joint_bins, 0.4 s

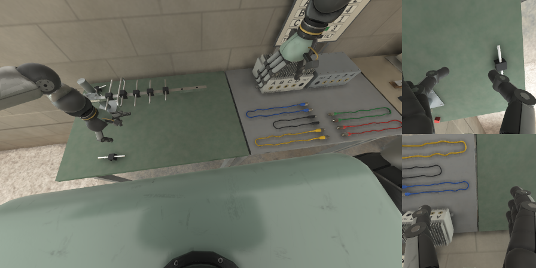R joints -30 131 35 113 -72 30 51, 473 -347 347, 0 0 -100, 0 100 0, 126, tips 0 -75 145, 23 74 147, 0 74 147, -23 74 147. L joints 102 66 -116 115 -72 -2 113, 451 349 144, 3 -2 -100, -91 42 -4, 65, tips 0 42 145, 23 -102 129, 0 -41 146, -23 -99 132. Torso joints 846. Base. Camera 116 -8 701, 43 -6 -90, -14 -99 0

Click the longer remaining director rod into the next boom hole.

128 128 128 128 128 128 128 255 128 128 128 128 128 128 128 128 128 128 128 128 113 167 122 136 139 108 149 133 128 128 128 128 128 128 128 128 128 128 128 129 128 128 128 128
